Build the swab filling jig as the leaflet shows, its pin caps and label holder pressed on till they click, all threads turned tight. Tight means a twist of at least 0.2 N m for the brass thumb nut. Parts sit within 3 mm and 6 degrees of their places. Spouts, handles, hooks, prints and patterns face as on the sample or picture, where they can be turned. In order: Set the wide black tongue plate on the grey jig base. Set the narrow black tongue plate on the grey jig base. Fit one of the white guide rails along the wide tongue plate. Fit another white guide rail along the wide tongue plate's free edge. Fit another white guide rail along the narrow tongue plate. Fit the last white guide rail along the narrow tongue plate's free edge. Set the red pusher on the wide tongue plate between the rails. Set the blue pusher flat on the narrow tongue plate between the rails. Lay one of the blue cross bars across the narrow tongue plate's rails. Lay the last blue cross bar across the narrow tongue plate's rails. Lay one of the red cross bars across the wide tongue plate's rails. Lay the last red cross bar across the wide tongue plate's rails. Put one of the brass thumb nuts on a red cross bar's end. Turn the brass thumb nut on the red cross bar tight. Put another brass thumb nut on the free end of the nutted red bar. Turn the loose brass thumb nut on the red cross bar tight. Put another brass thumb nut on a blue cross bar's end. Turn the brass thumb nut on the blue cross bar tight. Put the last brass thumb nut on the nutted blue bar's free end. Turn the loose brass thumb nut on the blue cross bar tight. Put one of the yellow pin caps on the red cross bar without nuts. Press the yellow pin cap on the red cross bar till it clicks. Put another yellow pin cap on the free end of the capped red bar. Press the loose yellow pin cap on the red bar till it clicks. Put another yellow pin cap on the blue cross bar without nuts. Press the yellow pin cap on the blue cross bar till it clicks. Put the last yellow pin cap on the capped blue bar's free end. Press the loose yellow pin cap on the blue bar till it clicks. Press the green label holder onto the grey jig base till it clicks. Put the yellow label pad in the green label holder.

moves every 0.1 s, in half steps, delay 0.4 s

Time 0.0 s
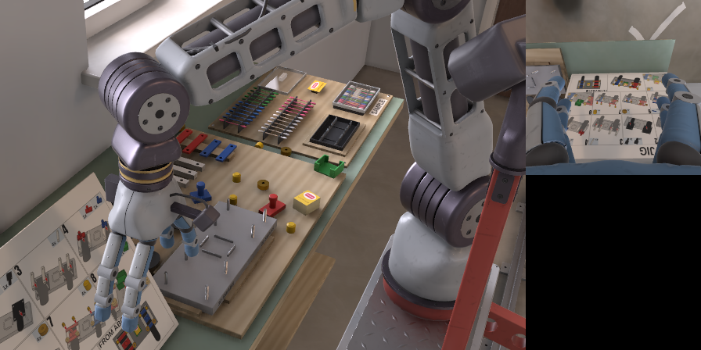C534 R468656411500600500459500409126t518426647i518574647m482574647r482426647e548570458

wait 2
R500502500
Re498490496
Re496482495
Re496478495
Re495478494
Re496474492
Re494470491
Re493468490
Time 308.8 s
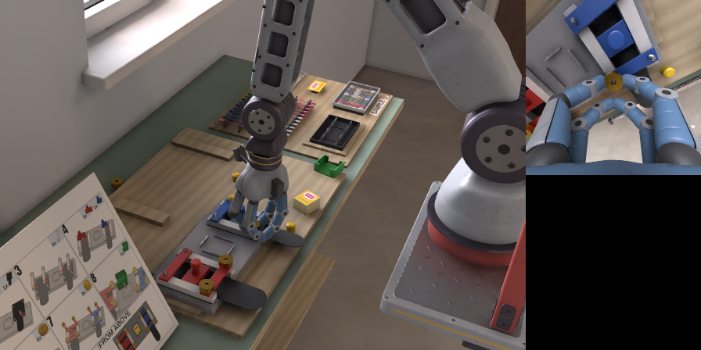C534 R506712508499600500584500554017t518484645i518517646m482505645r482495645e526556500

R498502499500516500500
R498502499500514500500
R498502499498514499500
R498502499498514499500
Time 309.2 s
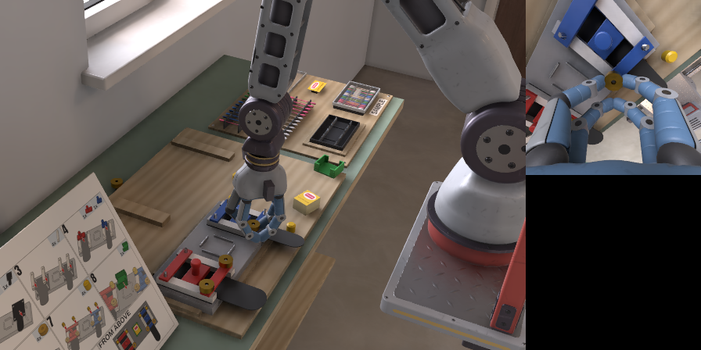C534 R505712507500600501595500531017t518484645i518517646m482505645r482495645e525556499

R497502498499524502500
R497502498500532500500
R496502499500530500500
R498502499500520500500
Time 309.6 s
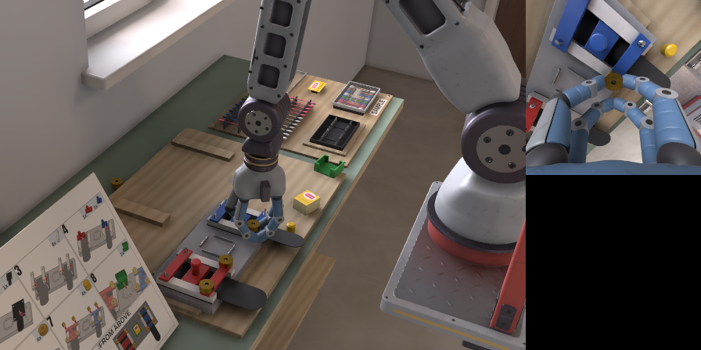C534 R505712507500600501598500521017t518484645i518517646m482505645r482495645e525556499

R498502499500514500500
R498502499500514500500
R498502499500514500500
R498502499500514500500
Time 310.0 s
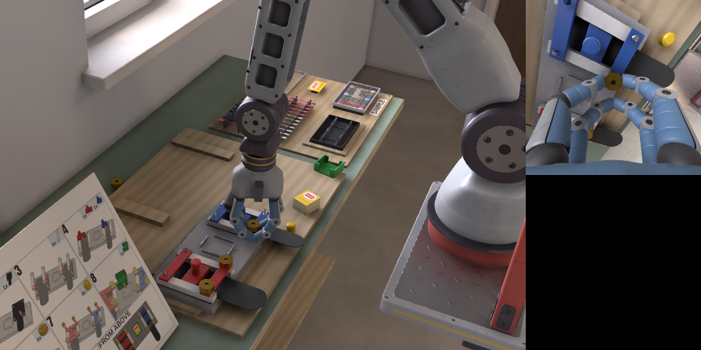C534 R504712507500600501600500503017t518484645i518517646m482505645r482495645e525557499

R498502499498514499500
R498502499498514499500
R498502499499514502500
R498502499499514502500
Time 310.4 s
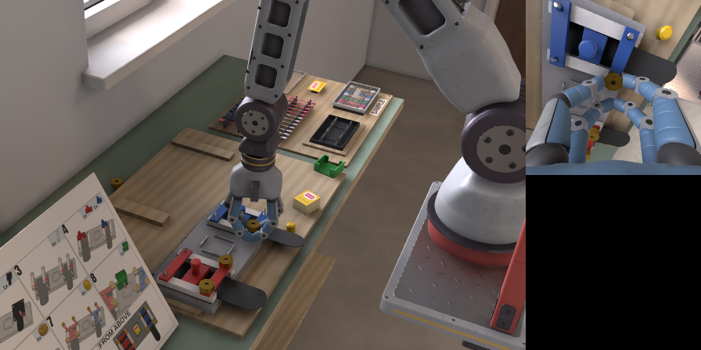C534 R504712507500600501600501493017t518484645i518517646m482505645r482495645e525557499

R498502499500514500500i499459476
R498502499498512499500
R498502499500508500500
hold
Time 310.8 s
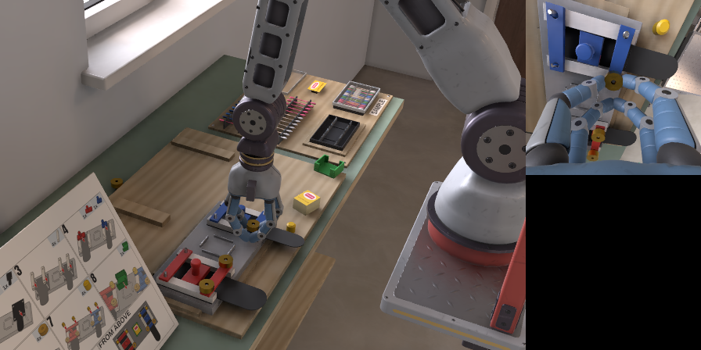C534 R503712507500600500599500484017t518484645i518517646m482505645r482495645e525557499

R501502498500502500500t501529484i499459476
Ri499459476
Rt501523489i499468484m500470481r500530481
R501500498t500508497i500488496m500489495r500511495
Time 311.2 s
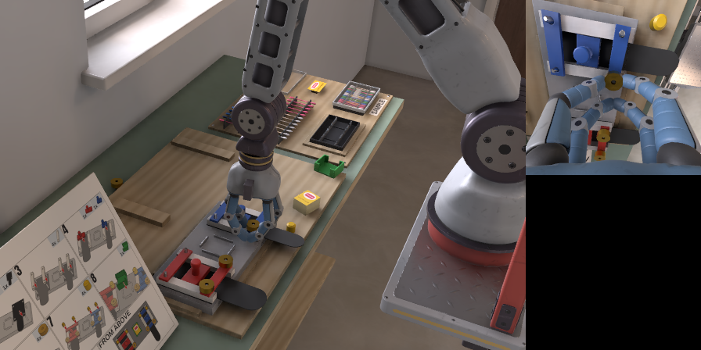C534 R503712507500600500597500476017t518484645i518517646m482505645r482495645e525557499

R501498498t500499500i500500501m500500501r500500501
R501498498i500501500m500500499r500500499
R500496500m500500499r500500499
R500496500t500500499i500500499m500500499r500500499
R500496500t500498499i500502499m500502499r500498499
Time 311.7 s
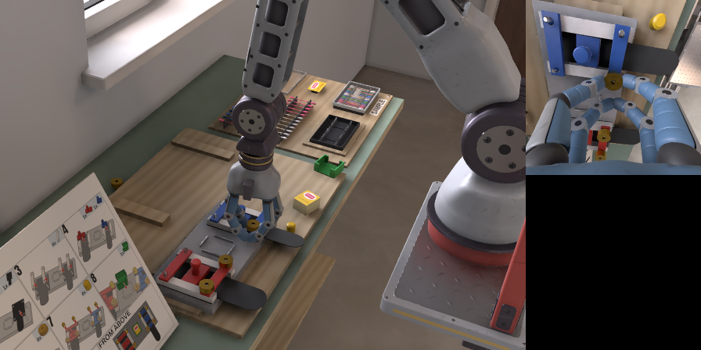C534 R503712507500600500597500476019t518483646i518518646m482505646r482495646e525557499

Rt500493500i500506500m500508500r500492500
R500498500t500491501i500507500m500513501r500487501
Rt500495501i500505500m500514501r500486501
Rt500499501i500501501
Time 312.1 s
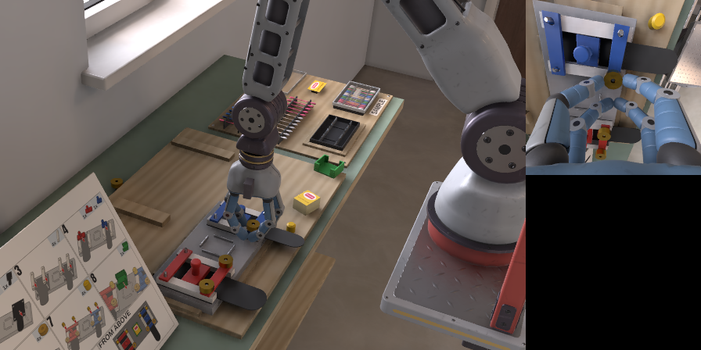C534 R503711507500600500597500475023t518481646i518520646m482507646r482493646e525556499

R500498500t500502500i500499500
R496482502500498500500t500502500i500497500
R491466506502496501500i500499500m500503501r500497501
R470462523505484506500
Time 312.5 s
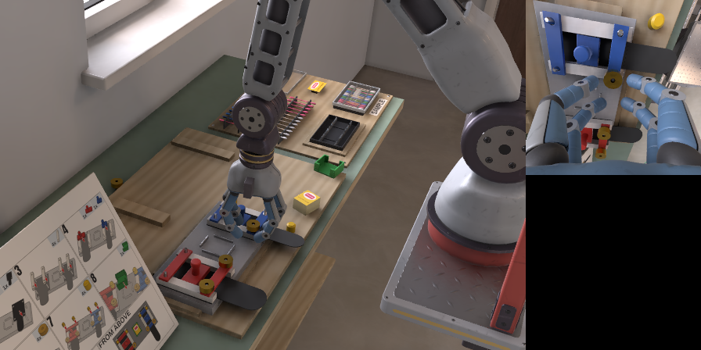C534 R503711507500600500597500475037t518473646i518526646m482520646r482480646e525556499

R447472540506472512500m500502500
R421480558510460517500
R406486569514452518500
R399492574518448519500
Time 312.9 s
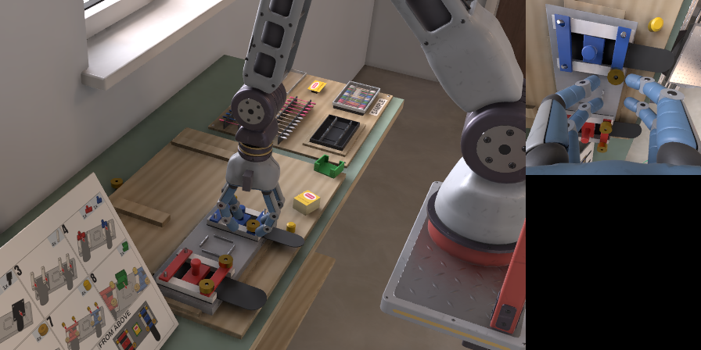C534 R501706508499600501597501478033t518475646i518524646m482524647r482476647e528553498

R398496576521448518500
R398500576524448518500
R397502578525448516500
R400506577528450516500
